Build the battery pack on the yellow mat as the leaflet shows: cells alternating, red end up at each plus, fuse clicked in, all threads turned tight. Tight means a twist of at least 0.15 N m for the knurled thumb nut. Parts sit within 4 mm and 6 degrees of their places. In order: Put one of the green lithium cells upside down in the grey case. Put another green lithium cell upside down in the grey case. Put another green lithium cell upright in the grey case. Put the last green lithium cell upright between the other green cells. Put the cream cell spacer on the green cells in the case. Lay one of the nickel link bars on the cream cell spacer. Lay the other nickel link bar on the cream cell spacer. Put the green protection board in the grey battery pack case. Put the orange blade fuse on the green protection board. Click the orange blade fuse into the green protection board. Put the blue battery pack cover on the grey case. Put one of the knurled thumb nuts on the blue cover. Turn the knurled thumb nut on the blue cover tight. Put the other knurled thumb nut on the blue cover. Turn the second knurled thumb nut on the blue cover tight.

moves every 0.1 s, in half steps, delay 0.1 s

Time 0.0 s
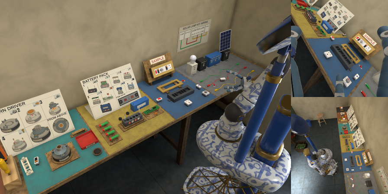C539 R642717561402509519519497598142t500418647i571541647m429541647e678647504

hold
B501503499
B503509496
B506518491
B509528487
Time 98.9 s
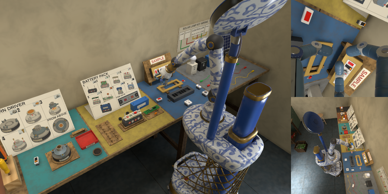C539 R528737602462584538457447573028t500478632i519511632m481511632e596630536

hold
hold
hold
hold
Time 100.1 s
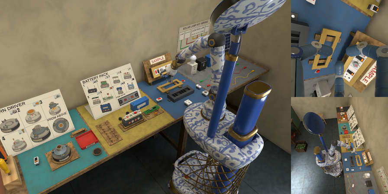C539 R542739613468588535462454581028t500478632i519511632m481511632e600630543

R600510563511524494500
R601508564513524495500
R601512564505524496500
R601516564494522494500
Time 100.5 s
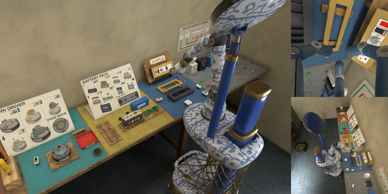C539 R566741628479587545476451584028t500478632i519511632m481511632e603631547

R600520567473522490500
R594522569456520488500
R586526576446520485500
R571526583445518483500
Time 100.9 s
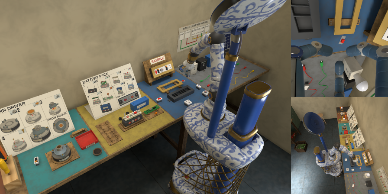C539 R588746642491596525487474596028t500478632i519511632m481511632e603638565

R528518594462514488500
R486516600480508492500
R463542587492504496500
R457572566
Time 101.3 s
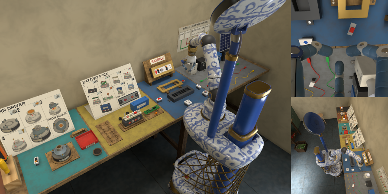C539 R592750661500600500494500600028t500478632i519511632m481511632e598658588

R468588541
R481588519
R492572507
R494550502
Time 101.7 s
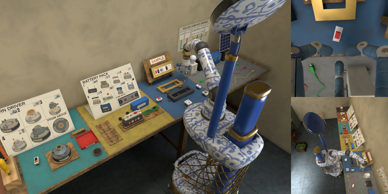C539 R587769669500600499495501600028t500478632i519511632m481511632e595671597

R497526499
hold
hold
hold
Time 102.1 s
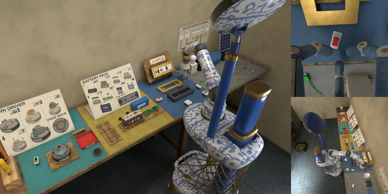C539 R587774669500600500495500600028t500478632i519511632m481511632e595672597

R499512498m501500500
R500526494t500501500
R499534492500502500500
R499536492
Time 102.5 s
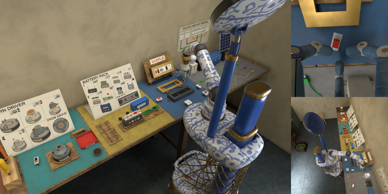C539 R587776668500600500495500600027t500478632i519511632m481511632e595673598

R499532492
R498522494
R499510496
hold
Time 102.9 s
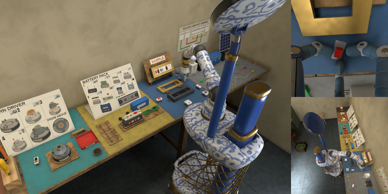C539 R587783667500600500495500600027t500479632i519511632m482511632e594675599

R500500500
hold
Rt500502500i498499500m502499500
Rt500504500i496498500m504498500
Rt500504500m504498500
Rt500504500i496498500m504497500
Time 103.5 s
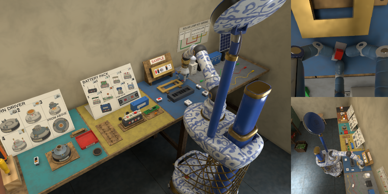C539 R587783667500600500495500600022t500481632i517510632m484510632e594675599

Rt500504500i496498500m504497500
Ri496498500m504497500
Rt500499500i498499500m501500500
Rt500501499i498498498m502499498
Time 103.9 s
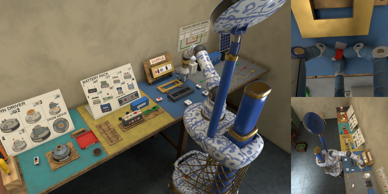C539 R587783667500600500495500600015t500485633i513508633m487507633e594675599

Rt500503498i496497497m504498497
Ri497497497
hold
Ri498498499m501499500
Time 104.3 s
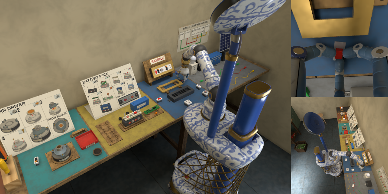C539 R587783667500600500495500600013t500484632i512508632m489507632e594675599

hold
R500498500i498497499
R500486500
R500470500
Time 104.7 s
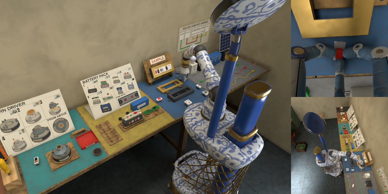C539 R587783667500600500495500600013t500484633i512508633m489507632e594675598

R502448499
R501430497
R502408495
R507392491
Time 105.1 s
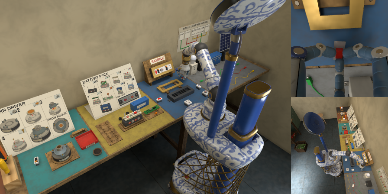C539 R587771666500600501496499600013t500484633i512508633m489507632e595667594

R516388480t500503498i498496497m501498499
R525396464i497496497
R535428435503500501500t500504498
R535464412510498503500
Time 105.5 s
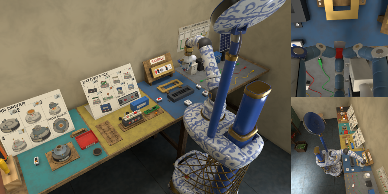C539 R590750662500600501496499600013t500484633i513508632m489506632e598656586

R503482406530498508500
R462486414550498515500i497495497
R431486422557496518500
R417488432553496518500
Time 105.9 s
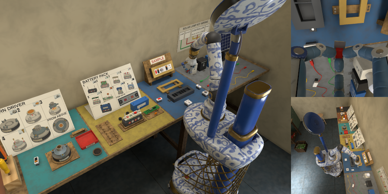C539 R590745644493597523495476597012t500485633i513508632m489506632e603637563

R410492436531496517500i498496497
R402496437506494513500t500502498i498497498m500501500
R399498440489492510500t500503498i498496498
R399500440482490510500
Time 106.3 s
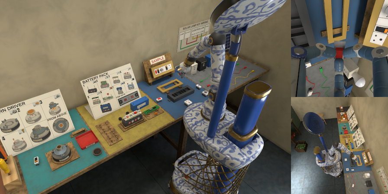C539 R570743631481587546497453588012t500485633i513508632m489506632e602631547

R409498445489492510500i498497498m502499498
R419496450498494511500i497496498m503499498
R437496458504496511500i497497498m502499499
R457496473507498508500m501500500
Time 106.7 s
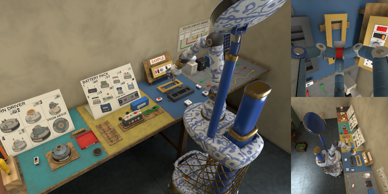C539 R548742618472588539495458591012t500485633i513507633m490506631e598631544

R478498486504498505500i498497498m499500501
hold
R500498500
Rt500502498m501500499
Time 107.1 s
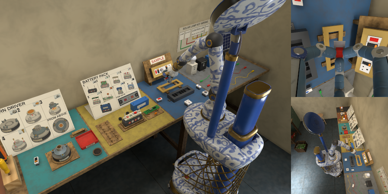C539 R544742616469586541496456589012t500485633i513508633m490506631e597631543

hold
Rm500501500
B499503500
Rm500499500 B496509500
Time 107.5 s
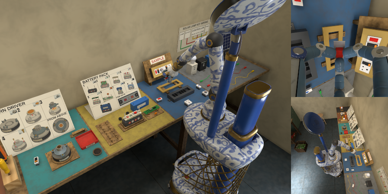C539 R544742615469586541496456590012t500484632i513507633m490506631e597631542

R499500498 B493516500
B490523500
Rm500500501 B487528500
B485532500
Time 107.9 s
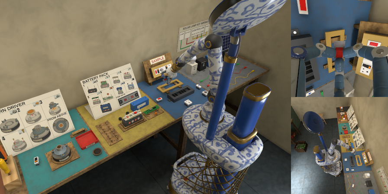C539 R539742608469586541496456590012t500484632i513507632m490505631e592631534

Ri497497498m501500500 B484536500
Ri498498498 B483539500
Rm500501500 B483540500
B483540500
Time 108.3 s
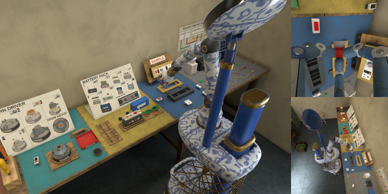C539 R530742593469586541496456590012t500484632i513508632m490506631e583631518

Ri498497498m500500499 B483539500
B483537500
B485534500
B487529499
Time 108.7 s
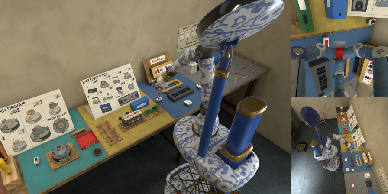C539 R522742579469586541496456589012t500484632i513508632m490506631e576631507

B489524500
B492518500
B495512500
hold
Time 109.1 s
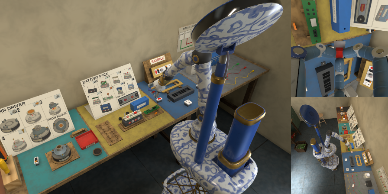C539 R516742569469586541496455589012t500484632i513508632m490506631e569631496

hold
hold
R482500491497500497500
R463502479492498496500
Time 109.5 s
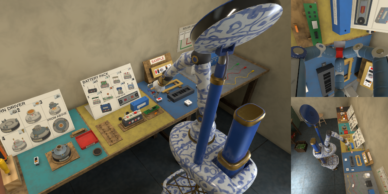C539 R516742569469586541496456590012t500484632i513508632m490506631e569631496

R441504465491496499500
R427504454492494503500
R415502438496492514500
R410500430499492522500
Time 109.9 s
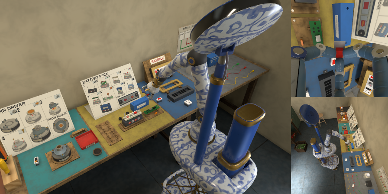C539 R502743560468588535493461592012t500484632i513508632m490506631e562632494

R412502423491492510500
R412506418477492489500
R419510425466494469500t500503499i497497498m501499500
R433516434461494456500i496496497m502499499
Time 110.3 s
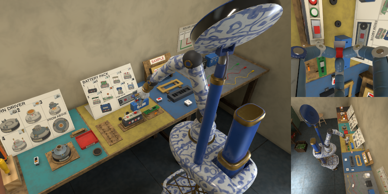C539 R485744546463589527489467594012t500484632i513508632m490506631e556633492

R448536448463494456500t500504498
R464554464470496462500
R481556483484498478500
R494544494494500494500t500503498i497497498m500500501
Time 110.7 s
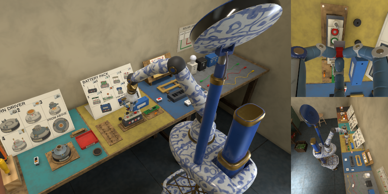C539 R473753533495600501481498598011t500485632i513508632m490506631e535647497

R501524497
hold
Rt500502499i498497499
Ri498497498m500500499
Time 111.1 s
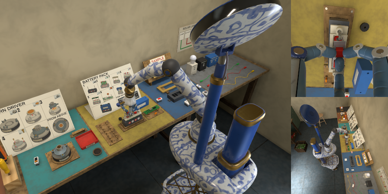C539 R473757533495600499481500598012t500485632i513508632m490506632e533648498

R500502500
R502512499500508500500
R505520496500516500500
R505514496500512500500
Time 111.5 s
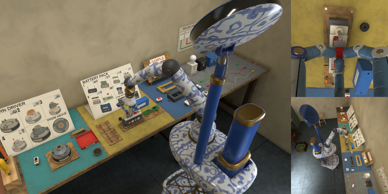C539 R473758533495600500483500599012t500485632i513508632m490506631e533648498

hold
R500500500
hold
hold
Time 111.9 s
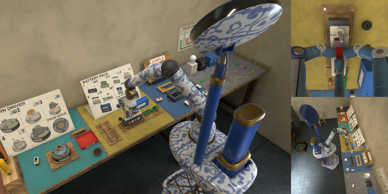C539 R474760532495600500488500599012t500485632i513508632m490506631e532648497

hold
R500504500500502500500
R500510500
R500512500
R500512500
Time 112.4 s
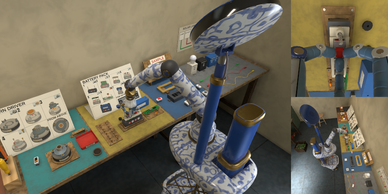C539 R474762532495600500489500599012t500485632i513508632m490506631e531649497

hold
hold
hold
R500500500t500501499i499498499
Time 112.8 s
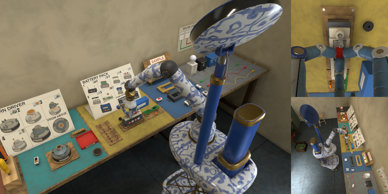C539 R474763532495600500489500599012t500485632i513508632m490506631e531650498

Rt500500499i499500500
Rt500499500i501501500m499501500
Rt500498500i502501500m498501500
Rt500497500i503501500m497502500
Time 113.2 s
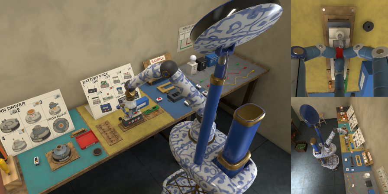C539 R474763532495600500489500599013t500484632i513509632m489506631e531650498

Rt500496500i504502500m494503501
hold
Rm495502501
Rm497502501
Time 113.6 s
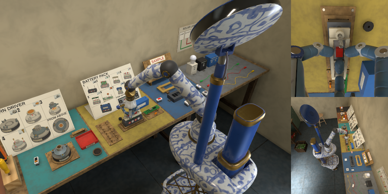C539 R474763532495600500489500599023t500480632i517510632m484509632e531650498

hold
hold
hold
R500484500t500496500i503502500m497502500
R500464500
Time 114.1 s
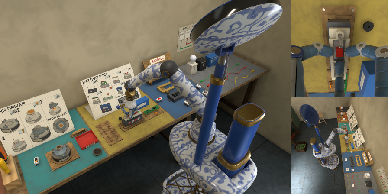C539 R474763532495600500489500599025t500480632i517510632m482510632e531650498

R502438499
R506422504503500503500
R528424531515494518500i501500500
R552440558527488535500
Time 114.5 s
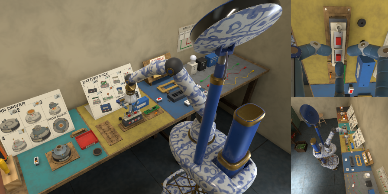C539 R476747535489599505488494599032t500476632i520512632m480512632e541641494

R571468575539486544500
R581492580546484541500
R590506583537484515500
R595516584518486485500
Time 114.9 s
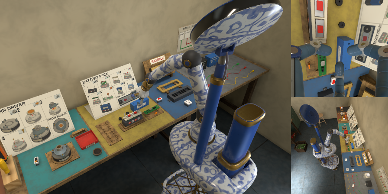C539 R490744550463589526482466592032t500476632i521512632m479512632e557633494

R584540577489486462500
R574562565467486448500
R552584547462490452500
R533594527469494464500
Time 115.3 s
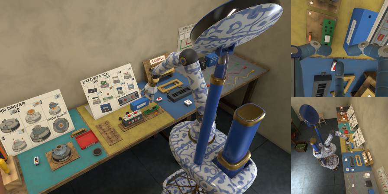C539 R508753564487598512464484592032t500476632i521512632m479512632e556637505

R515580512480496479500
R506558504
R500530500
hold
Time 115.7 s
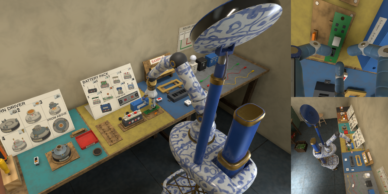C539 R511769566500600500461500592032t500476632i521512632m479512632e545649519

hold
hold
R499512498t500501500
R501528496
R501536496
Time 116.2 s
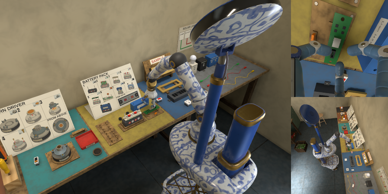C539 R511771566500600500461500592032t500476632i521512632m479512632e544651519

R501536496
R501530496
R499522498
R500512500
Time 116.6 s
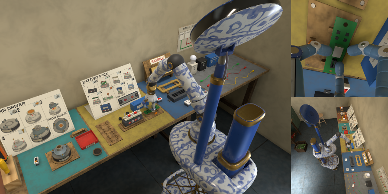C539 R511778565500600500461500592031t500477632i521512632m479512632e542654522

hold
hold
hold
Rt500504500i496498500m504498500
hold
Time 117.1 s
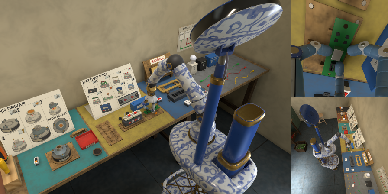C539 R511779565500600500461500592031t500477632i521512632m480512632e542654522

Rt500504500i496498500m504497500
Rt500503500i496497500m504497500
Rt500503500i496497500m504497500
Rt500501500i496497500m501499500
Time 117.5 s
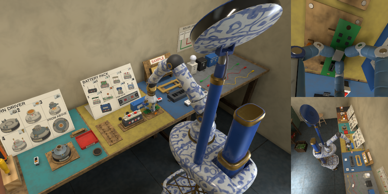C539 R511779565500600500461500592021t500481632i516509633m484509632e542654522

Rt500500499i499499499m501499499
Rt500502498i496498497m504498497
Rt500504497i495497495m506496496
hold
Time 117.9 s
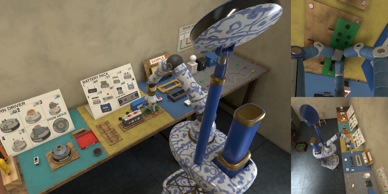C539 R511779565500600500461500592018t500481632i514508632m486509632e542654522

Rt500505498i496497498
Ri497496499
Ri498496499
hold
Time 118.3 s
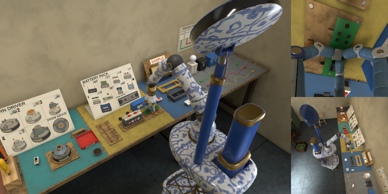C539 R511779565500600500461500592016t500482632i512509631m487508631e542654522

hold
R500486500
R500468500
R499446498t500505497i499495498m503496498
R496428495
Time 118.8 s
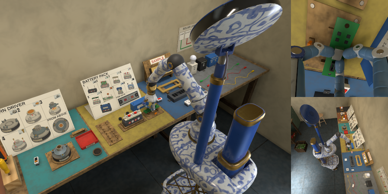C539 R511776565500600500461500592016t500481632i512508631m487508631e543652521

R489408487
R479396477
R465398461
R452412442499502498500
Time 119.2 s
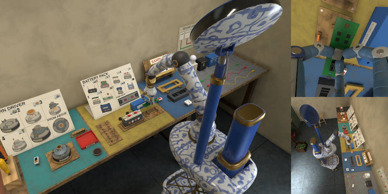C539 R508755562499600501461499592016t500481632i512508631m487508632e550641509

R439438422
R432464407497502499500
R433482398498502501500i500495499m502496498
R440494396498502501500
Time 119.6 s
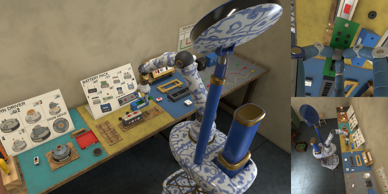C539 R496743547500600501463499593016t500481632i512508631m487508632e549639501

R451498401498502501500
R462504414
R478520448t500504497i501497499m500497499
R493534481
